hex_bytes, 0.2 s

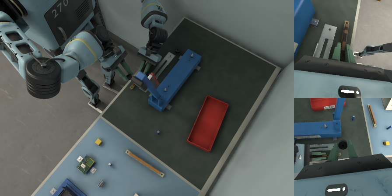R -117 879 469, 52 71 -47, -51 -18 -84, 26. L -62 1035 568, -40 70 -59, -83 1 56, 15. Base. Camera 1055, -3 92 38, 100 4 0

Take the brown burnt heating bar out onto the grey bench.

800800800800800800FF97CD7FF835800800800FFF800800800
